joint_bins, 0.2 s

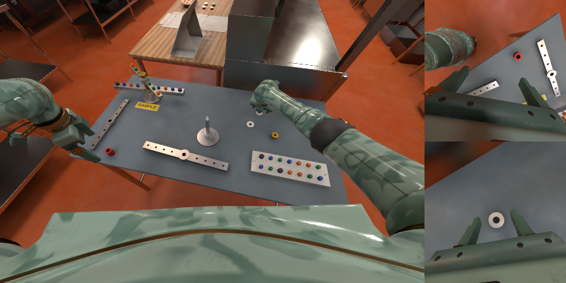R joints 56 17 -60 44 48 -71 -99, 643 -274 38, 41 -24 -88, -49 -87 0, 64. L joints 34 77 -40 118 110 -105 9, 354 394 187, 0 -2 -100, 87 50 0, 110. Torso joints 446. Base. Camera 102 -2 618, 51 -1 -86, -3 -100 0

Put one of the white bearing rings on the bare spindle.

128 123 126 116 124 139 124 149 128 128 128 128 128 128 128 255 128 128 128 128
